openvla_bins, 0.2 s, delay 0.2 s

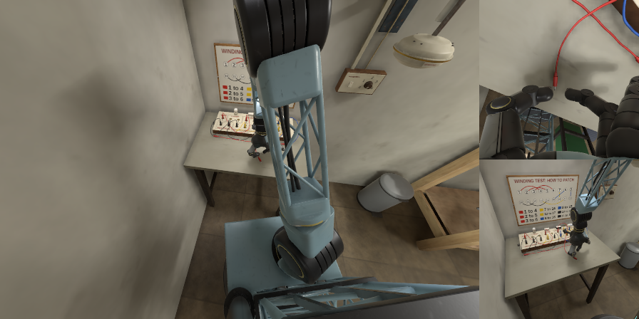R 125 -33 926, 8 56 82, 93 -34 15, 19, tips 0 -22 157, 30 125 157, 0 20 160, -30 124 157. Base. Camera 787, 0 -59 -81

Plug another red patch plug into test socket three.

128 140 143 129 129 129 17 128 129 128 128 126 129 128 126 127 128 127 129 128 128 128
